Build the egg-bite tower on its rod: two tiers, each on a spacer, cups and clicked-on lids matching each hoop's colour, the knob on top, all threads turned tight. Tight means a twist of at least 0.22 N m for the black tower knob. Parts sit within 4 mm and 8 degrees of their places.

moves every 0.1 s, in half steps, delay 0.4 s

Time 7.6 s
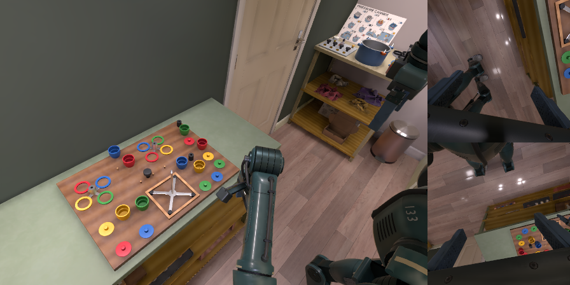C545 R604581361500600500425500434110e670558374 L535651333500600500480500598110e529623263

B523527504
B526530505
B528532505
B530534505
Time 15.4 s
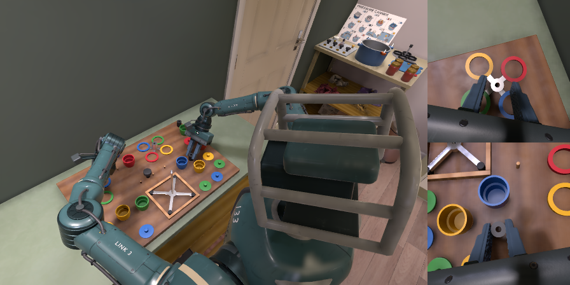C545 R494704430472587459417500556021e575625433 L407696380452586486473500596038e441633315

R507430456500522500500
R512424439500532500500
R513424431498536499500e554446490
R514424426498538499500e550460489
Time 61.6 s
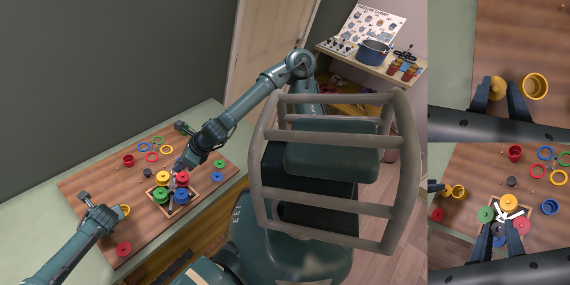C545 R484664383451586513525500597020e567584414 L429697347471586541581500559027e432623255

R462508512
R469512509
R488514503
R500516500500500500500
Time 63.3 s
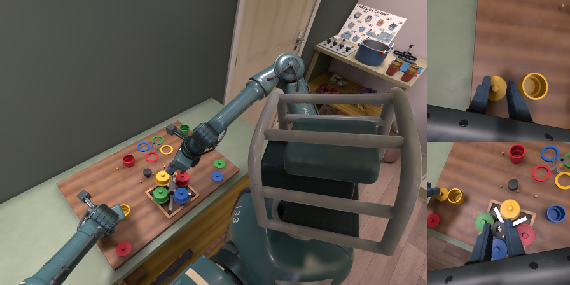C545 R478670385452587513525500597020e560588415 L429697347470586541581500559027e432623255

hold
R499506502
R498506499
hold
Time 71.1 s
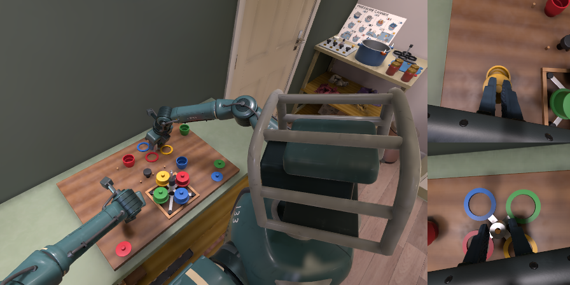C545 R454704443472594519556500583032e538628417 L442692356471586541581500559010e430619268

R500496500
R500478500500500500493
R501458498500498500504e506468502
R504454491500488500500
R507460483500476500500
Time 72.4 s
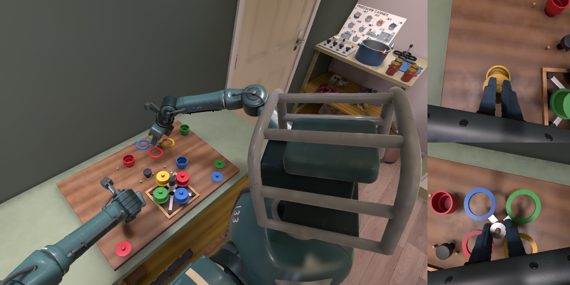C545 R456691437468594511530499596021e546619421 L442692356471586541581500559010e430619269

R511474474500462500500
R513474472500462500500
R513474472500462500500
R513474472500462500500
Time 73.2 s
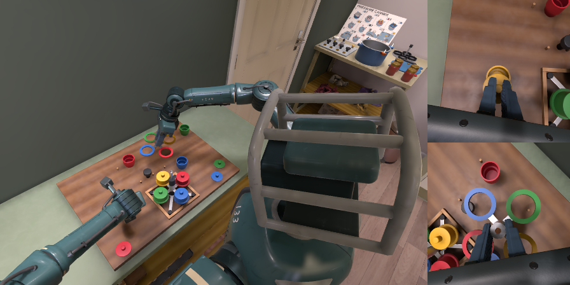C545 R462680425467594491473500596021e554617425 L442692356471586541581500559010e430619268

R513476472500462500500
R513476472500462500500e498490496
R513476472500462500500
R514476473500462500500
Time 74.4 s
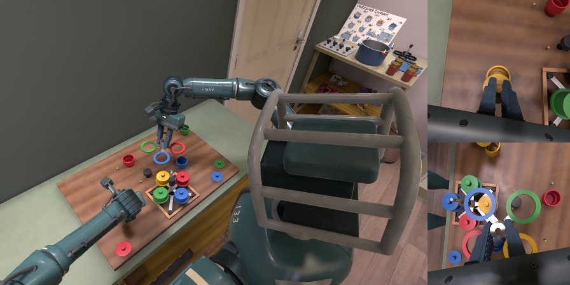C545 R470665406487594469408500538021e552614423 L442692356471586541581500559010e430619268

R517500466500462500500
R517500466500462500500
R516504467500464500500e490496493
R514506470500466500500
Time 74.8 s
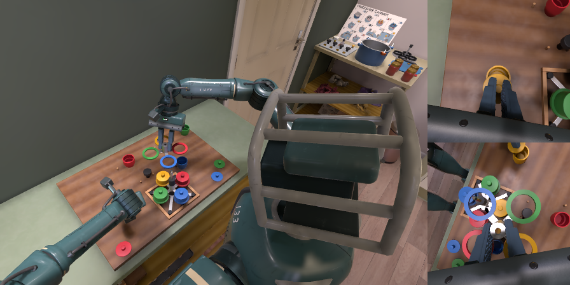C545 R474663399497594466401500511021e550614422 L442692356471586541581500559010e430619268

R511506478500474500500
R508506486500484500500
hold
hold
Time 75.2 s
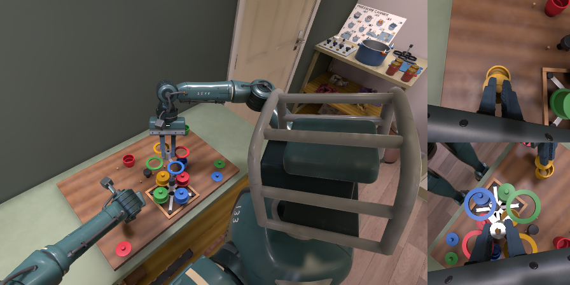C545 R477663392506594466401500483021e548614421 L442692356471586541581500559010e430619268

hold
R506504477500500500500
R512510459
R511514468
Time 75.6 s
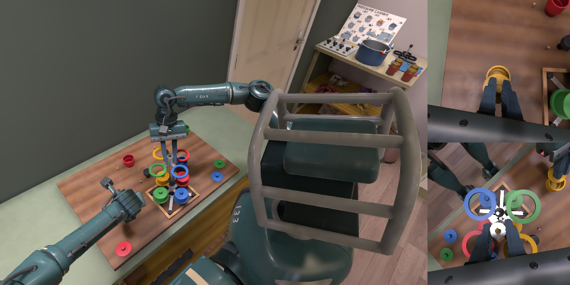C545 R478664389509594467404500473021e547615421 L442692356471586541581500559010e430619268

R503514490
R500516500
R499518502
R500520500
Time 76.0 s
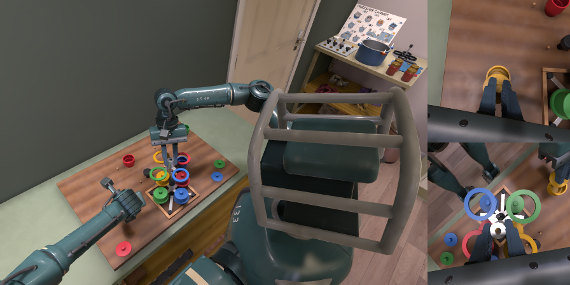C545 R480665385509594468404500473021e547615421 L442692356471586541581500559010e430619268

R500518500
R500510500
hold
hold
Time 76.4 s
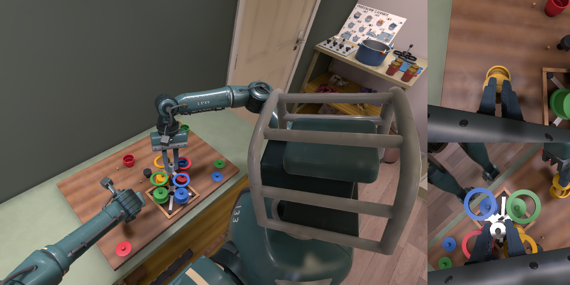C545 R480669383509594467404500473021e547617421 L442692356471586541581500559010e430619269

R497504500
R497502500
R498500499
R502496497
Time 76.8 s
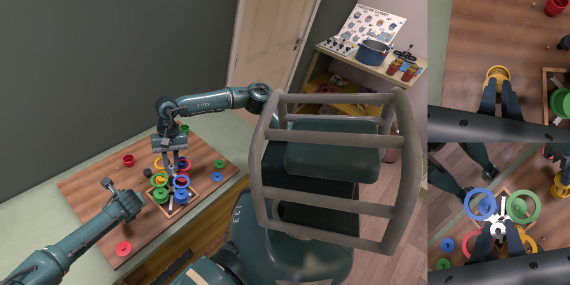C545 R480670383509594467404500473021e547617421 L442692356470586541581500559010e430619268

R504498498
R504498501
R500500503
hold
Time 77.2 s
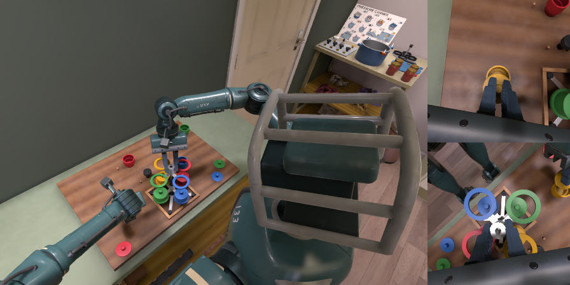C545 R480671383510594467404500473021e547618421 L442692356471586541581500559010e430619269

R499504502
R498506499500498500500
hold
hold
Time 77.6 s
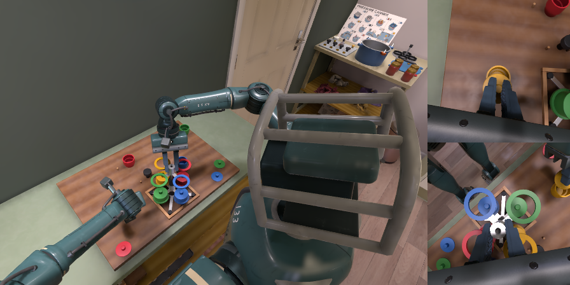C545 R480671384509594467404500473021e547618421 L442692356471586541581500559010e430619268

hold
R500510500
R500520500
R500528500500502500500
R500530500
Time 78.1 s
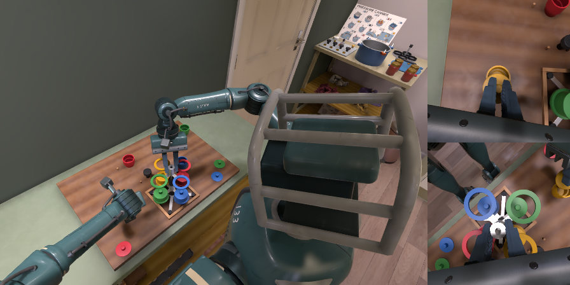C545 R480671383510594467404500472021e547618421 L442692356471586541581500559010e430619268

R500526500
R500518500
hold
hold
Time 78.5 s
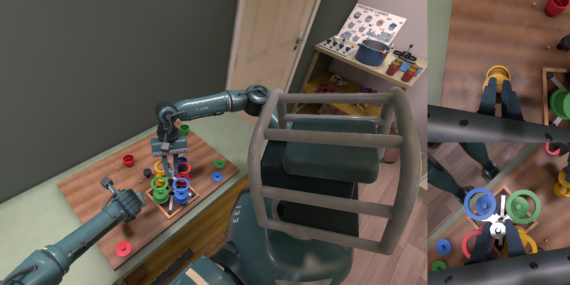C545 R480676383509594467404500472021e547620422 L442692356471586541581500559010e430619268

hold
R500502500500500500516 L488504516
L479508529
L484514523
L495516507
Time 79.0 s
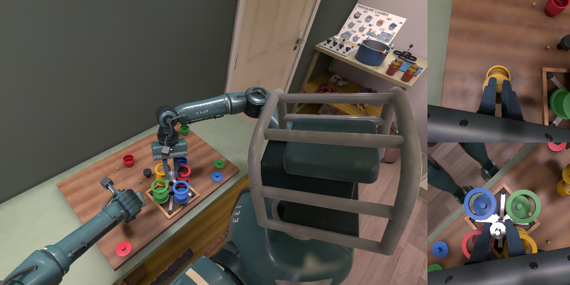C545 R480679383509594467404500473021e547622422 L442692356471586541581500559010e430619268

R500496500 L500516500
R500490500 L500516500
R500470500e504478498 L501526498497500498500
R503452502 L502534497495500497500
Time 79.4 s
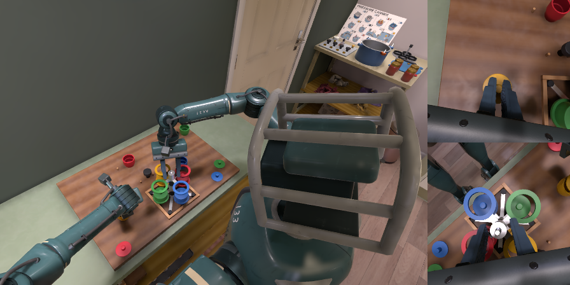C545 R480679384509594467404500473037e547622422 L439694360471587541581500559010e430620272

R514446508500510500500 L503540492493500495500
R526456519498522499500 L502548494
R541476529498530499500 L503548492492500494500
R550494533500534500491 L502542494
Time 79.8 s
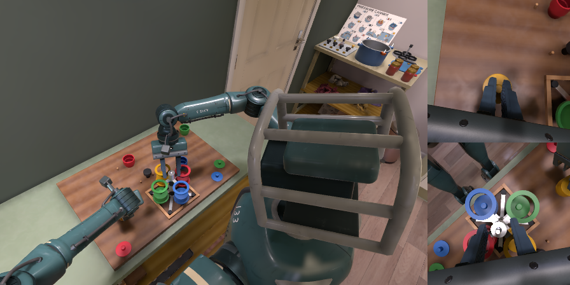C545 R480676383509594467404500473037e547620422 L439697360471587541581500559010e430622273

R552514535498534499500 L501508496495500497500e500492500
R548528532498534499500 L500470500498500499500e503476495
R549538528500536497500 L509438511499500502500e505466503
R550540526500536500500 L523420526e508458523
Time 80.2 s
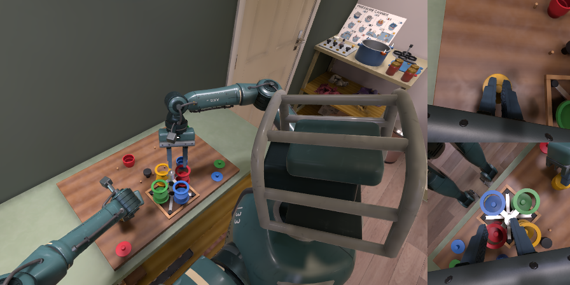C545 R486667386504594466401500486037e556615425 L440697360471586541581500558010e430622273

R547544527500536500500 L533422536
R545548527500534500500 L537422544
R546550525500534500500 L541420546
R546550525500536500500e566512501 L542420545
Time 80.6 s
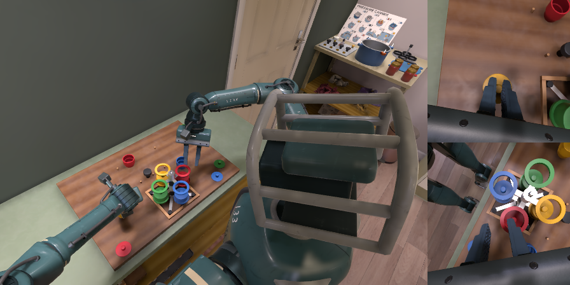C545 R499673394495594466401500516028e576618432 L441689361471587541581500558010e431616274

R546548525500536500500 L542422545
R545546527500534500500 L544430549
R544546524498532499500 L549456555e529466563
R538542522498530499500 L555486561e531478574
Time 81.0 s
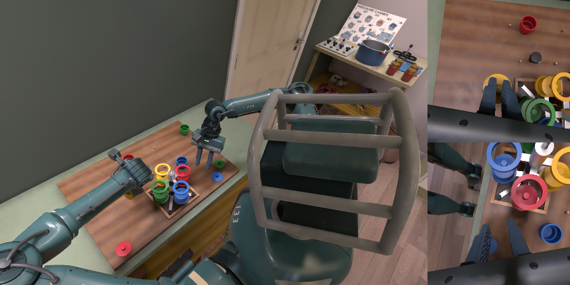C545 R509684399486594469409500541028e591622433 L449672371471587540581500558010e434606284

R528532515500522500500 L556516560e528496577
R517520510501514498500 L549532555e525510572
R509508504501506498500 L534532539e520510551
R503502502500502500500 L521520522e512508531
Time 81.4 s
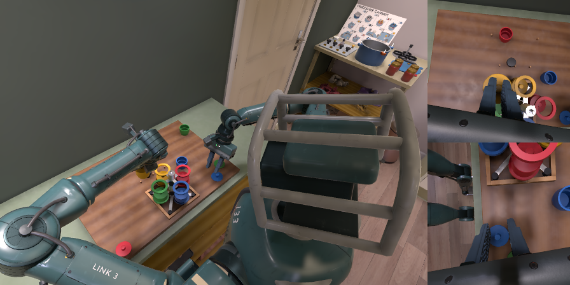C545 R517693404479594473420500561028e601625432 L458660380471587540581500558010e438600293

L510508510
hold
hold
hold
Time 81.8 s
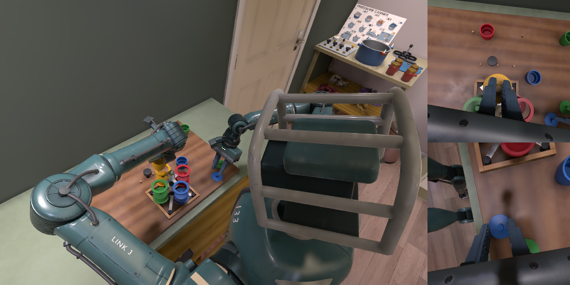C545 R522697406476594475428500570028e607627431 L468665391471587540581501558010e444601308

R500508500
R500516500
R500526500
R500534500
R500530500
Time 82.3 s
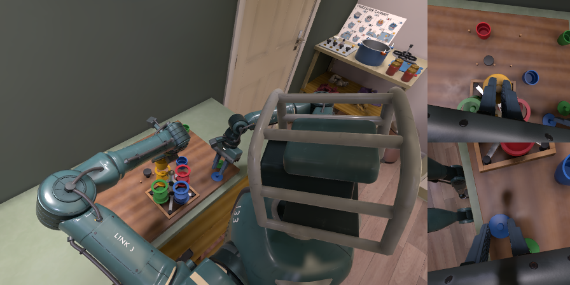C545 R522697406476594475428500570028e607627431 L469666393471587541581500558010e445601310

R500520500500500500493
R500512500
R500508500
hold
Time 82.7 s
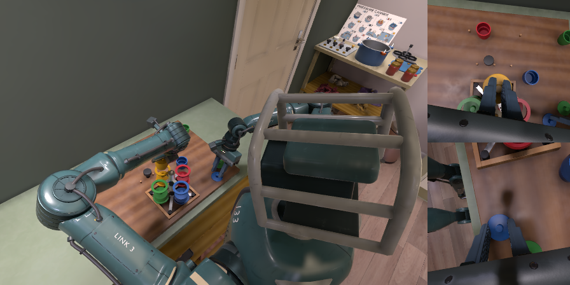C545 R522704406476594475428500570028e606629431 L469666393471587540581500558010e445602310

hold
R500500500500500500479
hold
hold
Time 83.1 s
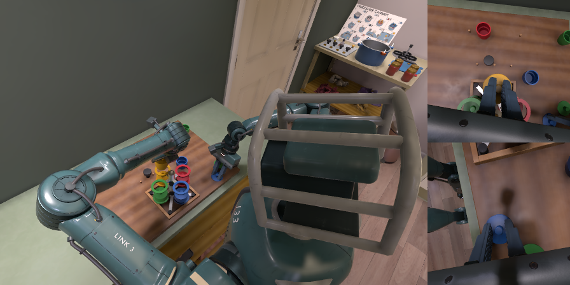C545 R522706407476594475428500570021e605630431 L469666393471587540581500558010e445601310

hold
hold
hold
hold
